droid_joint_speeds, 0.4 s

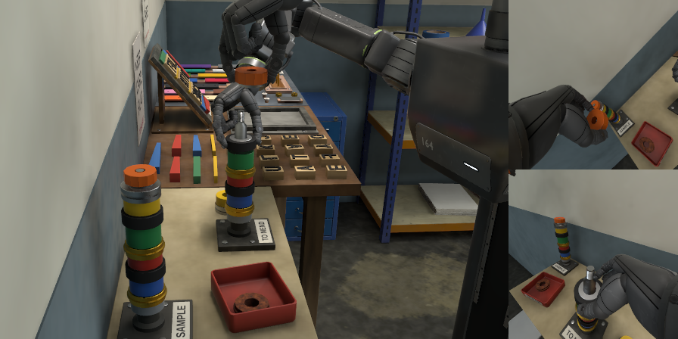R joints 120 57 -111 126 -105 43 -88, 487 -89 1032, 0 59 -81, 100 0 0, 29, tips 13 10 104, 12 65 105, 6 38 53, -8 36 47, -18 34 43. L joints 136 35 -107 87 108 -71 30, 550 119 1194, 0 0 -100, -93 36 0, 20, tips 14 -16 104, 12 -61 105, 5 -37 53, -8 -36 47, -18 -35 42. Torso joints 643. Base. Camera 782 724 1346, -34 -86 -39, -93 36 3

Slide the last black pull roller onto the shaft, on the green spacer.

[-0.01, 0.01, 0.00, 0.00, -0.01, -0.01, -0.01, 0.82, -0.003, -0.025, 0.007, -0.003, 0.028, 0.011, 0.000, 0.000, 0.000, 0.000, 0.000, 0.000, -0.001, 0.002, 0.000, 0.00, 0.00, 0.00, 0.00, 0.00, 0.00, 0.00, 0.94, -0.004, 0.000, 0.000, 0.000, 0.000, 0.000, 0.000, 0.000, 0.000, 0.000, 0.000, 0.000, 0.000, 0.000, 0.000, 0.000, 0.000, 0.000, 0.000]
